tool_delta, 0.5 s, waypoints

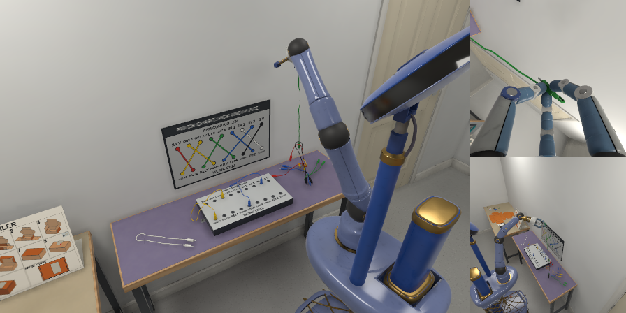R 242 395 1308, 16 35 92, 6 -94 35, 8, tips 0 -11 145, 13 5 146, -11 4 146. Base. Camera 1157, -3 57 82, 100 6 0

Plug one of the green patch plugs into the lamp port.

R500500500500500500492t500502499i493498497m508498496 B500500500
